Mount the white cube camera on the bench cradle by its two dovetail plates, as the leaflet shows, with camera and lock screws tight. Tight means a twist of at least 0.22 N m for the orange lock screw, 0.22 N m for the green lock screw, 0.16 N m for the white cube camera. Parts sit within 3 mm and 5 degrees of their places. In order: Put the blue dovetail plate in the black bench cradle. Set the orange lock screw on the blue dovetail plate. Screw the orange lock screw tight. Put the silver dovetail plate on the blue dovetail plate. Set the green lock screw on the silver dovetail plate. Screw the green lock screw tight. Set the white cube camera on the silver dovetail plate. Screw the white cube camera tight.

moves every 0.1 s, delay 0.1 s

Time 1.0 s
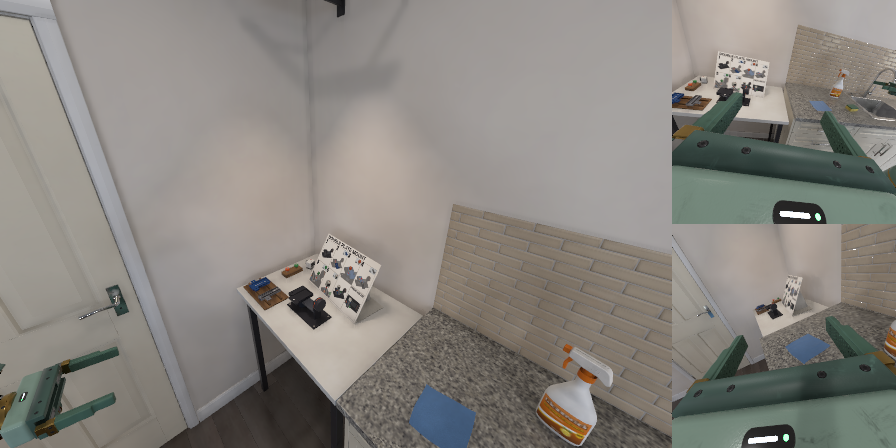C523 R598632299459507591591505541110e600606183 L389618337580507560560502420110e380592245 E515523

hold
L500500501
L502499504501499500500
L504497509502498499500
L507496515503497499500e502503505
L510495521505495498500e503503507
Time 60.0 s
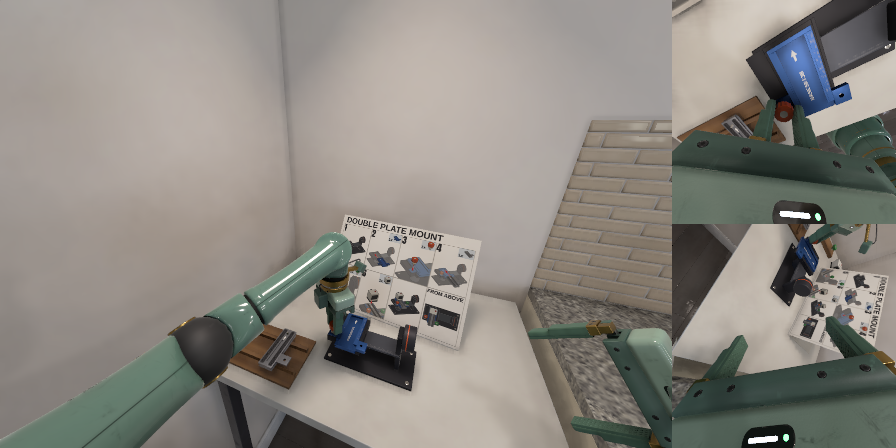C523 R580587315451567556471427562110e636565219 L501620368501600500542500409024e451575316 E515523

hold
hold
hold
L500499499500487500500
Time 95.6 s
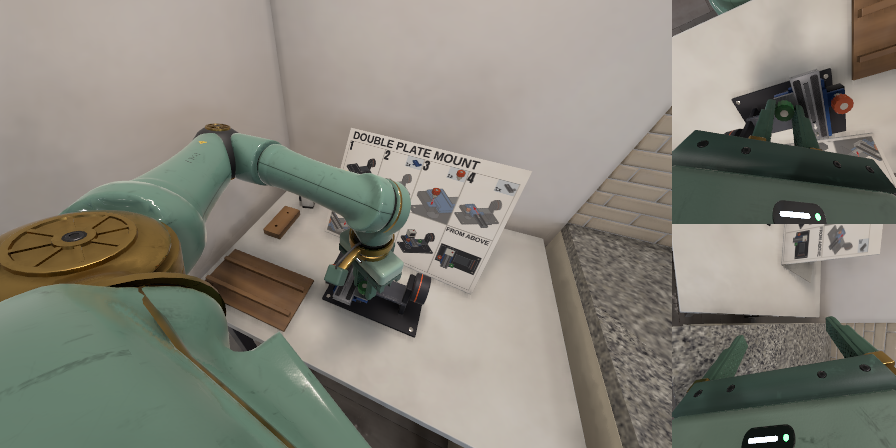C544 R614580264487567573508427568110e611557153 L515610317501600500452500588025e450552352 E546544

L500500499501559501500e500511498
L500500500501559500500
L500500500501558500500
L500500500501558501500
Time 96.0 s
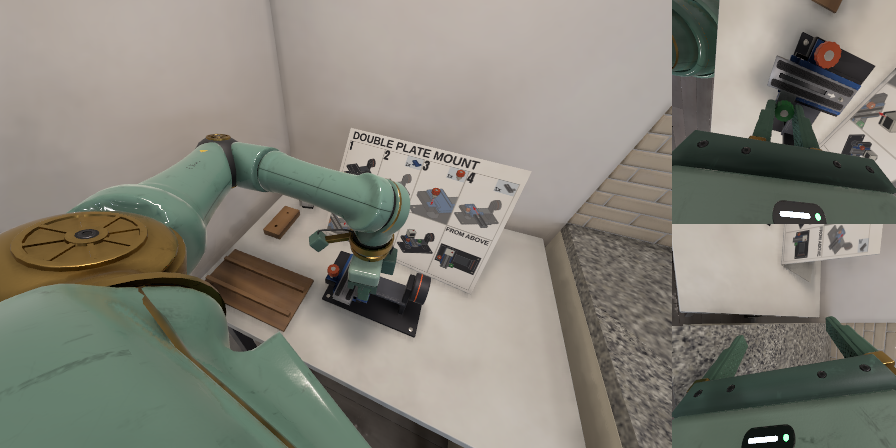C544 R614580264487567573508427568110e611557153 L515610317501600499549500587025e450557351 E546544

L500500500501557501500
L500500501501558500500
L500500501500559500500e500512496
L500500501501558501500
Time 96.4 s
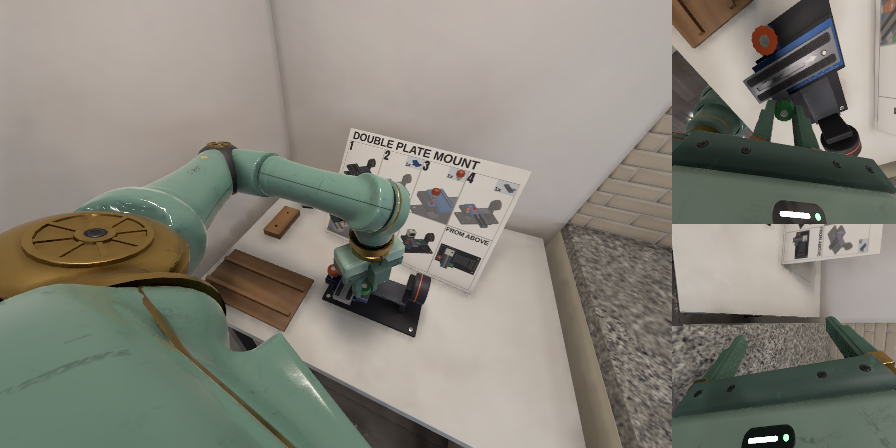C544 R614580264487567573508427568110e611557153 L515610317500600499596500529025e449560350 E546544

L500500501501557500500
L501500501500558500500
L501500501501558501500
L501500501501557500500e503513495
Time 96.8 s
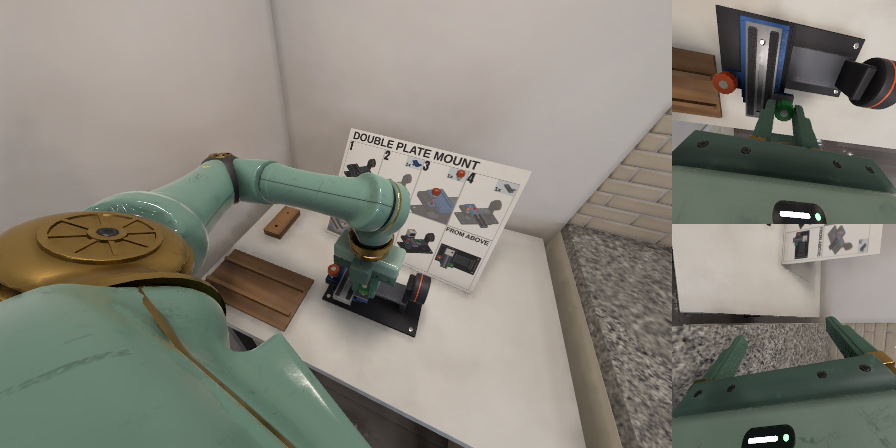C544 R614580264487567573508427568110e611557153 L515610317500600499577500436025e450565348 E546544

L501500501500557500500
L501500501500558500500
L501500500501558500500
L501500500501558500500e503515494
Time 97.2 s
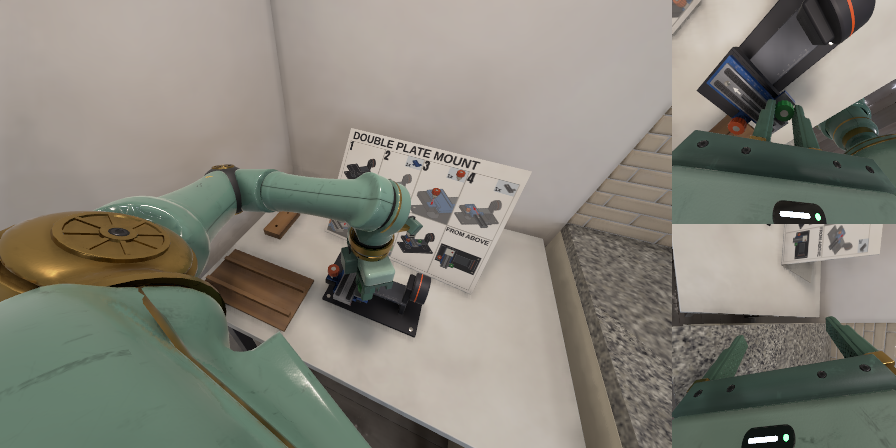C544 R614580264487567573508427568110e611557153 L514610317499600499511499401025e450569347 E546544

L501500500500558501500
L501500500500558500500
L501501499500554500500e503516492
L501501499500534500500
